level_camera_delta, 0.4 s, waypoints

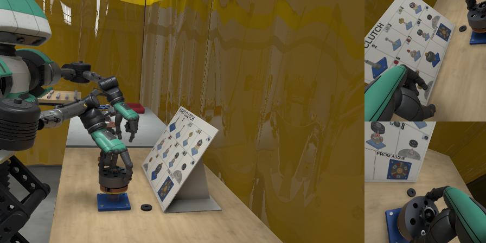R -176 379 986, 1 100 -1, 88 -1 -47, 85, tips 16 -2 124, 24 98 125, 7 98 125, -10 43 56, -22 41 51. L -192 344 1283, 0 100 0, -90 0 44, 20, tips 15 -23 124, 15 -71 126, 6 -44 74, -10 -40 66, -22 -39 59. Base. Camera 1337, 2 20 98, 100 -9 0

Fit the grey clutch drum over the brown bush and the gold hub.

R501502501500500500485t503540497i498478502m500481499r500500500l500500500 L500500500500500500499t500499500i500500500m500500499r500500500l500500500 B500500500
